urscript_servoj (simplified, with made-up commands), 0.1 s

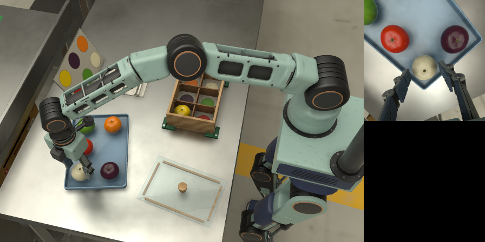R joints -12 71 29 47 -29 67 -44, 653 263 57, -1 1 -100, -98 20 1, 64. Torso joints 435. Base. Camera 200 723 1174, 15 -53 -84, -96 -27 0
servoj([-0.2048, 1.2439, 0.5001, 0.8242, -0.5060, 1.1713, -0.7711])
rq_move(136)
set_torso([0.435])
set_base([0.000, 0.000, 0.0000])

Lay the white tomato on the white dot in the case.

rq_move(171)
